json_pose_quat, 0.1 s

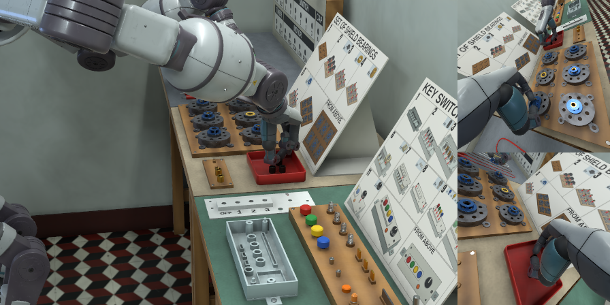R 641 -482 3, 0 1 -100, 86 51 0, 1, tips 24 43 133, 27 72 136, 9 56 78. L 702 -100 62, 1 0 -100, -37 93 -1, 6, tips 24 -38 134, 27 -74 136, 9 -55 82. Base. Camera -86 -1877 707, 36 84 -40, 92 -40 -1
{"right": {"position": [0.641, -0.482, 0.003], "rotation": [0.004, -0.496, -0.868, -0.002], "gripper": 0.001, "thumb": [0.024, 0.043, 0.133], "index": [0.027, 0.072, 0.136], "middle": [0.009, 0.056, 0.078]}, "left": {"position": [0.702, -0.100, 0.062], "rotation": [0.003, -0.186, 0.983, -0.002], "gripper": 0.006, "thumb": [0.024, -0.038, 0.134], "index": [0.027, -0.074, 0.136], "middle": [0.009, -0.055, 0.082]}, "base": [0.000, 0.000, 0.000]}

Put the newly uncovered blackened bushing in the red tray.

{"right": {"rotation": [0.002, -0.496, -0.868, -0.001], "gripper": 0.002, "thumb": [0.024, 0.042, 0.133], "index": [0.027, 0.073, 0.136]}, "left": {"position": [0.701, -0.100, 0.063], "gripper": 0.000, "thumb": [0.025, -0.042, 0.132], "index": [0.028, -0.070, 0.134]}, "base": [0.000, 0.000, -0.001]}
